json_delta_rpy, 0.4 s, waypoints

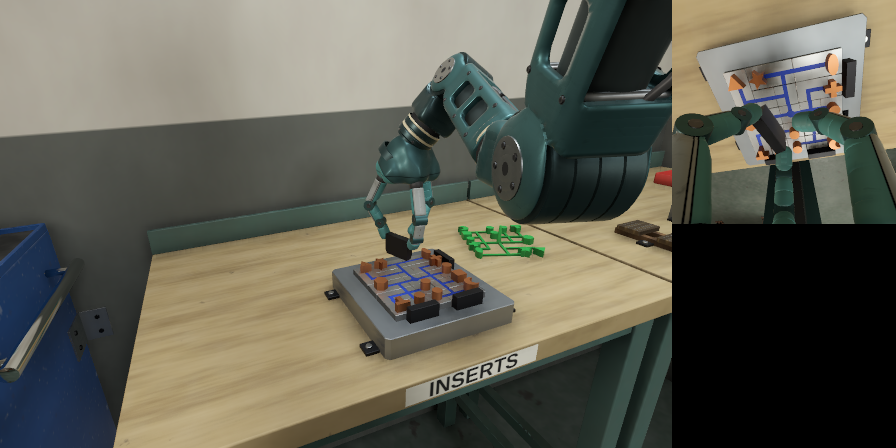R 484 -37 123, 0 1 -100, -60 -80 -1, 41, tips 0 -34 152, 16 9 148, -30 17 152. Base. Camera -48 224 366, 90 -24 -36, -27 -96 -5

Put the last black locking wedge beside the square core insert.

{"arm": {"position": {"x": -50.5, "y": -106.4, "z": -11.6}, "rotation": {"roll": -0.6, "pitch": 0.2, "yaw": -17.4}, "grip": 0.18, "thumb": {"thumb_x": 0.0, "thumb_y": 11.9, "thumb_z": -3.4}, "index": {"index_x": 0.1, "index_y": 0.0, "index_z": -0.8}, "middle": {"middle_x": 14.8, "middle_y": -8.9, "middle_z": -5.0}}, "base": {"forward": 0.2, "left": 0.0, "turn_left": 0.0}}
